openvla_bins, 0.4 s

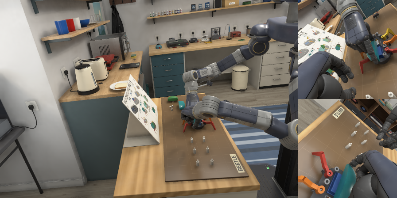R 263 110 1117, 11 89 44, -6 45 -89, 60, tips 15 -5 124, 14 95 126, 6 45 63, -10 43 56, -22 42 50. L 209 119 966, 3 77 63, 33 59 -74, 16, tips 15 -31 124, 23 -62 125, 6 -62 125, -10 -40 66, -21 -39 60. Base. Camera 1480, -12 -90 -42

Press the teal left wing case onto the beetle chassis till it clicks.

127 121 125 128 128 128 121 127 107 128 126 147 128 128 128 128 128 128 128 128 128 128 128 128 128 128 128 128 44 128 128 128 128 128 128 128 128 128 128 128 128 128 128 128 128 128 128
